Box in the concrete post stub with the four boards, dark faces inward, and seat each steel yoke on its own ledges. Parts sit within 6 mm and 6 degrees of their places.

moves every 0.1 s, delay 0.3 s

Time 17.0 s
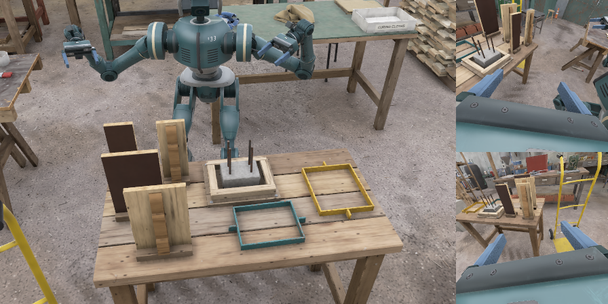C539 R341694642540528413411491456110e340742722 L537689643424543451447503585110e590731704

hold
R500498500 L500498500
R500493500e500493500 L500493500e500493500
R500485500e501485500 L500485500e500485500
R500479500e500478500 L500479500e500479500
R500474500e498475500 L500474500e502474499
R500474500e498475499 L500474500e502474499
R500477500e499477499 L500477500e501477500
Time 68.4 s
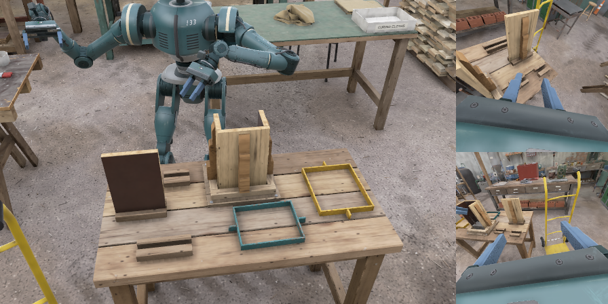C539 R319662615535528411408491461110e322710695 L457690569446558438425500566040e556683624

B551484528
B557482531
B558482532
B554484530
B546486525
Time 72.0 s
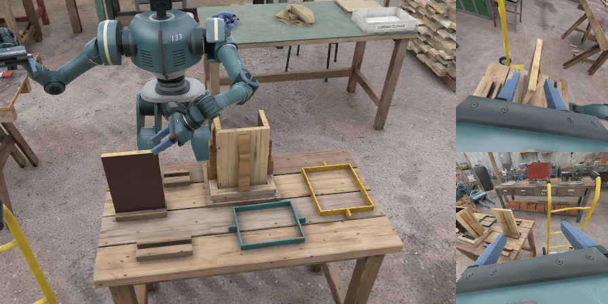C539 R318662554549528418416491446110e308710634 L436692499418556489487500599050e511681572

hold
hold
L494503501
L487507501500501501500
L480511501
L477513500500501501500
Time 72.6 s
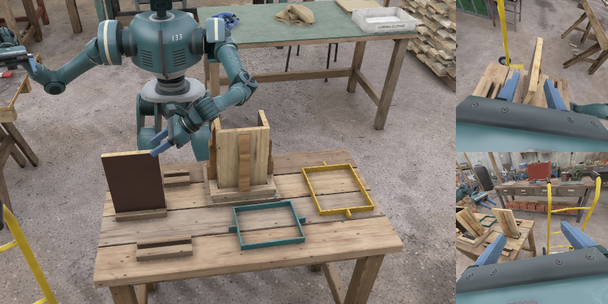C539 R318662554550528418416491446110e308710634 L435693499418556489487500599050e510681572

L479513500500501500500
L484510499
L492506499
hold
hold
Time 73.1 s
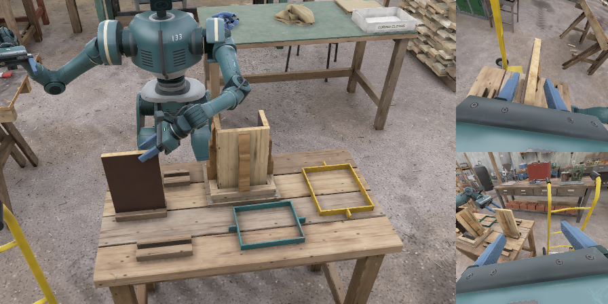C539 R318662554550528418416491446110e308710634 L425699499417556491489499599050e505683571

L500500500500500500460
L500500500500500500460
L500500500500500500460
L500499500500500500460
hold
L500500500
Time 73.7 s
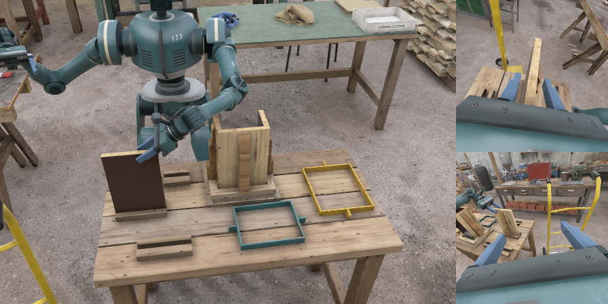C539 R318662554550528418416491446110e308710634 L424700499417556491488499599040e503684570

hold
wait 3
L500492500
L500484500
L499471500
L498464501499500501500
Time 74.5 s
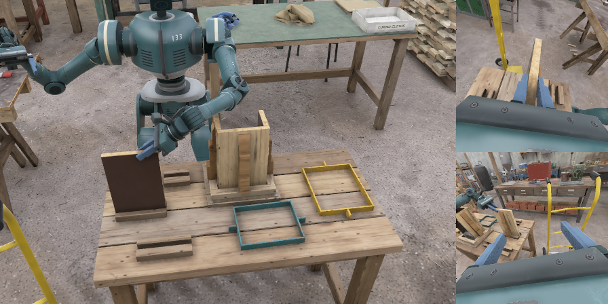C539 R318662554550528418416491446110e308710634 L424700499417556491489499599018e503684570

L497461506500500499500
L498463512500501497500
L505468524500502496500
L514475534500502497500
L522481541500502498500
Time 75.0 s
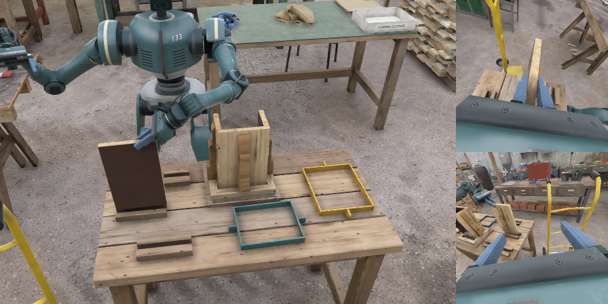C539 R318662554550528418416491446110e308710634 L424688500419558491489499599018e502676569

L526485543500503500500
L528490545500503500500
L528493546
L527495547
L527496547
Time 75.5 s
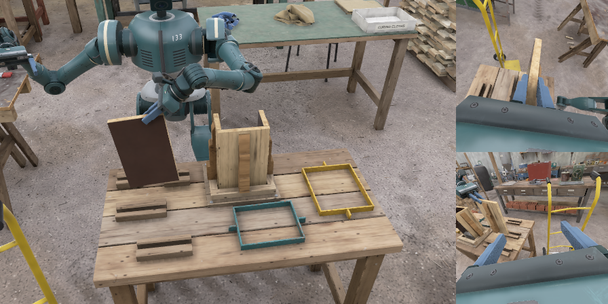C539 R318662554550528418416491446110e308710634 L430676515423564493491500600018e517673573

L527498547501500500500
L529500546501498500500
L534502540500497500500
L540502533500497500500
L546502526500498500500
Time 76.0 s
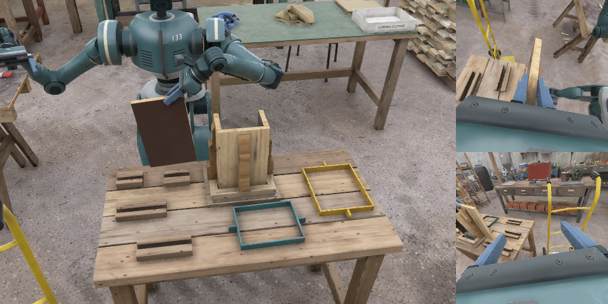C539 R318662554550528418416491446110e308710634 L446674541424565495493500600018e538676586

L550502520500498500500
L553502515
L554502512
L554503507
L554503502500499500500
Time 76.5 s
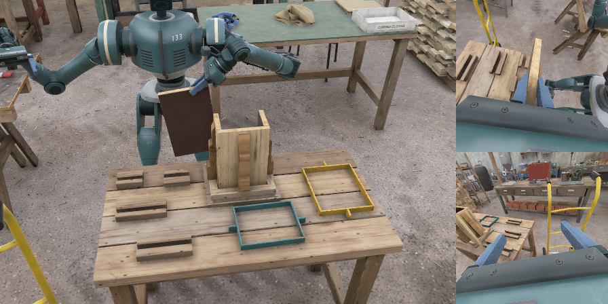C539 R318662554550528418416491446110e308710634 L464676556425566492488499599018e555677607

L550505495
L542506489500500500500
L528506484
L514504484
L505502490
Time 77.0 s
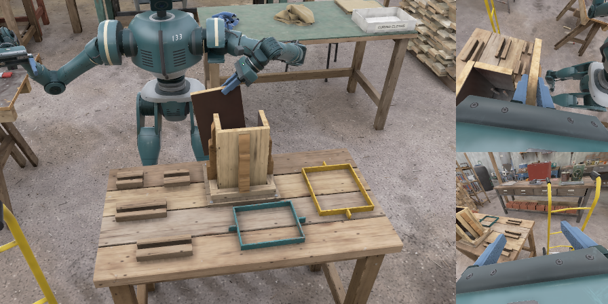C539 R318662554550528418416491446110e308710634 L493678560426566491487499599018e563674627

hold
hold
L500498500
hold
L501500498499500500500
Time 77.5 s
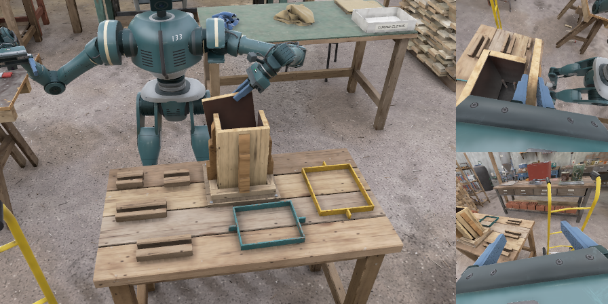C539 R318662554550528418416491446110e308710634 L501681554426566491488499599018e562675625

L501502497
L501503496
L502502496
L502502496499499500500
L502503497
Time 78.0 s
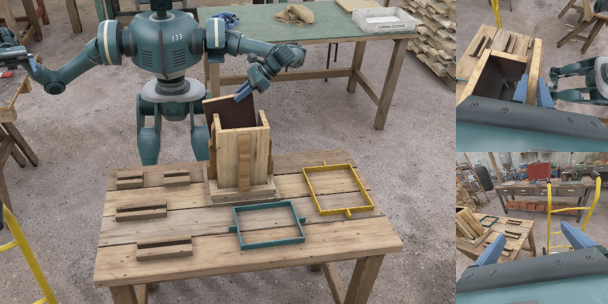C539 R318662554550528418416491446110e308710634 L502682553426567491488500599018e562676625

L501504498
L501504498
L501504499
L500504500
L499504501500500500500
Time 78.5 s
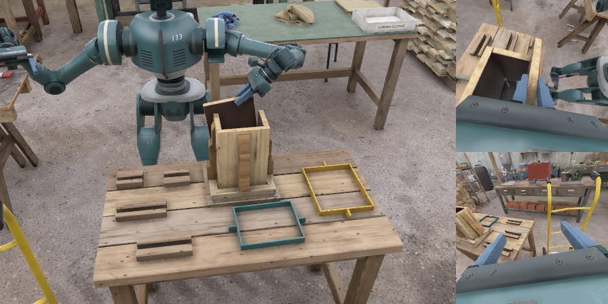C539 R318662554550528418416491446110e308710634 L502684552426567490487500599018e562676624

L499503501
L500503501500500502500
L502503501500500504500
L503503500500500504500
L502503500499500504500
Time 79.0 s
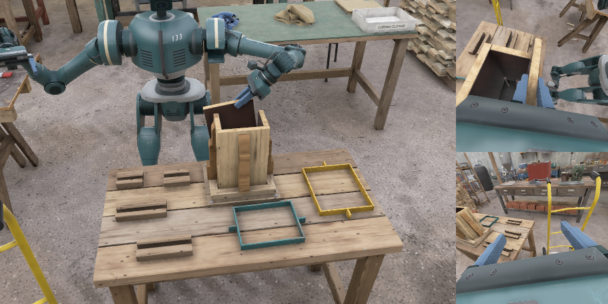C539 R318662554550528418416491446110e308710634 L502687552426567491487500599018e562677625

L502503500499500504500
L502502501499500504500
L503502500
L503502500499500503500
L504502500500500504500
